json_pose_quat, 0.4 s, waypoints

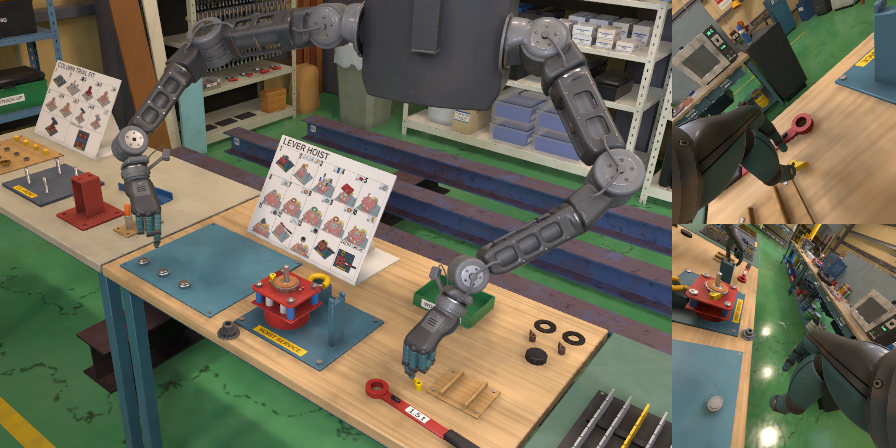R 436 -530 174, 0 0 -100, 70 72 0, 26, tips 15 18 124, 15 76 125, 6 43 74, -10 40 66. L 496 140 44, -1 0 -100, -88 47 1, 12, tips 15 -27 124, 15 -66 125, 7 -43 74, -10 -40 66. Base. Camera 1581 371 947, -83 -32 -46, -37 93 2
{"right": {"position": [0.436, -0.530, 0.174], "rotation": [0.001, -0.376, -0.926, -0.001], "gripper": 0.026, "thumb": [0.015, 0.018, 0.124], "index": [0.015, 0.076, 0.125], "middle": [0.006, 0.043, 0.074], "ring": [-0.010, 0.040, 0.066]}, "left": {"position": [0.496, 0.140, 0.044], "rotation": [0.003, 0.517, -0.856, -0.004], "gripper": 0.012, "thumb": [0.015, -0.027, 0.124], "index": [0.015, -0.066, 0.125], "middle": [0.007, -0.043, 0.074], "ring": [-0.010, -0.040, 0.066]}, "base": [0.000, 0.000, 0.000]}

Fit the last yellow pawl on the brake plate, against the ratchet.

{"right": {"gripper": 0.027, "middle": [0.006, 0.043, 0.075]}, "left": {"position": [0.498, 0.143, 0.011], "rotation": [0.002, 0.517, -0.856, -0.004], "gripper": 0.013, "middle": [0.006, -0.043, 0.074], "ring": [-0.010, -0.040, 0.065]}}
